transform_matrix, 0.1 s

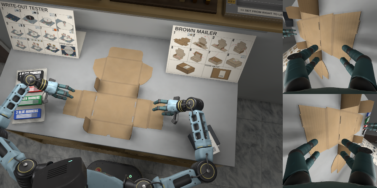R 499 -254 889, 0 71 -70, 0 70 71, 58, tips 19 -37 131, 19 37 131, -19 37 131, -19 -37 131. L 497 254 888, 1 -71 -70, -1 70 -71, 58, tips 19 38 131, 19 -37 131, -19 -37 131, -19 36 131. Base. Camera 122 -240 2165, 33 7 -94, 17 -99 -2
right matrix: -1.000 0.004 0.004 0.499 0.006 0.705 0.710 -0.254 0.000 0.710 -0.705 0.889; gripper: 0.058; thumb: 0.019 -0.037 0.131; index: 0.019 0.037 0.131; middle: -0.019 0.037 0.131; ring: -0.019 -0.037 0.131
left matrix: -1.000 -0.005 0.009 0.497 -0.010 0.703 -0.711 0.254 -0.002 -0.711 -0.703 0.888; gripper: 0.058; thumb: 0.019 0.038 0.131; index: 0.019 -0.037 0.131; middle: -0.019 -0.037 0.131; ring: -0.019 0.036 0.131
base: 0.000 0.000 0.000

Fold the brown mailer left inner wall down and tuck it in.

right matrix: -1.000 0.004 -0.006 0.476 -0.002 0.722 0.692 -0.276 0.007 0.692 -0.722 0.883
left matrix: -1.000 -0.006 -0.005 0.474 -0.001 0.720 -0.694 0.276 0.008 -0.694 -0.720 0.881; thumb: 0.019 0.037 0.131
